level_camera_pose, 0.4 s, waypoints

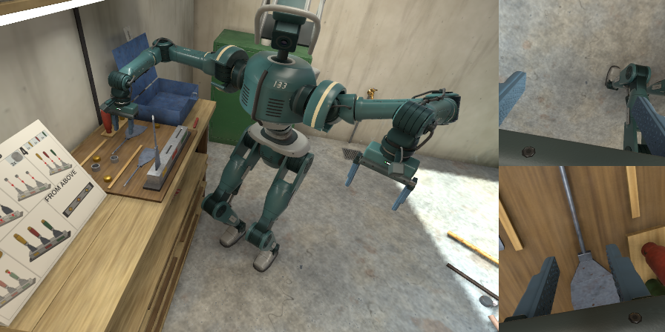R -429 646 985, -8 100 2, -99 -8 14, 50. L 369 437 507, 0 100 0, -81 0 59, 110. Base. Camera 1481, 8 61 79, 99 -13 0
R393661496492600502401492514050 L592609377500600500419500559110 B500500500

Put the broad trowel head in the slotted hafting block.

R392674496492600502401492513020
